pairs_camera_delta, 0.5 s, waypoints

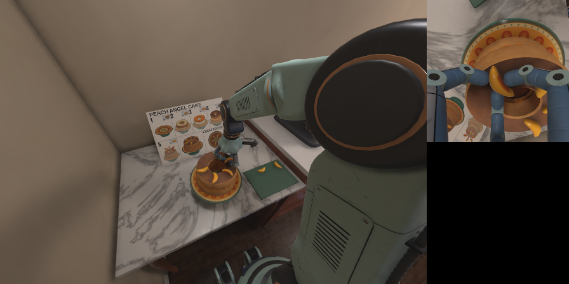R 66 82 623, 0 72 69, -60 56 -58, 21, tips 0 -21 132, 16 8 132, -15 8 132. Base. Camera 650, 0 -72 -69

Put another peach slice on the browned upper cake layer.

position x=+0 y=+2 z=+1 rotation rx=+0.1 ry=+0.1 rz=+0.2 grip=+6 thumb thumb_x=+0 thumb_y=-3 thumb_z=+1 index index_x=+4 index_y=+3 index_z=+1 middle middle_x=-5 middle_y=+3 middle_z=+1 | base forward=+0 left=+0 turn_left=+0.0
